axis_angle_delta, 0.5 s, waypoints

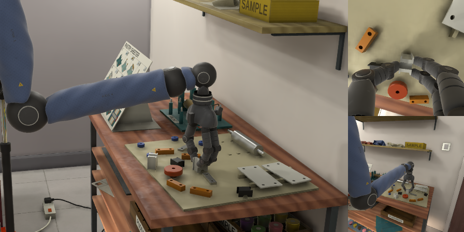R 384 -755 814, 0 0 -100, -48 -88 0, 22, tips 0 -24 177, 15 22 178, -15 20 178. Base. Camera -1152 -1304 1464, 88 37 -30, 39 -92 4

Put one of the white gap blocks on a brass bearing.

position: 6.4 1.9 4.2; rotation: -0.02 0.05 -1.00 2.7; gripper: 0.8; thumb: 0.0 1.1 -0.4; index: 0.0 -1.0 -0.3; middle: 0.0 -0.8 -0.3
base: 0.0 0.0 0.0
